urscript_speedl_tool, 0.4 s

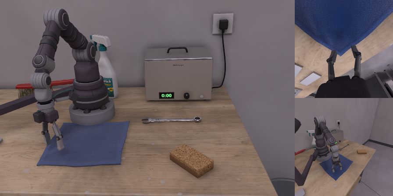R -290 436 679, 0 100 -2, 84 -1 -55, 44. Camera 497, -2 41 91, 100 5 0

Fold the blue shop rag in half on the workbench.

speedl(in_tool([-0.010, -0.018, 0.006, 0.00, 0.02, 0.04]), a=5)
rq_move(134)
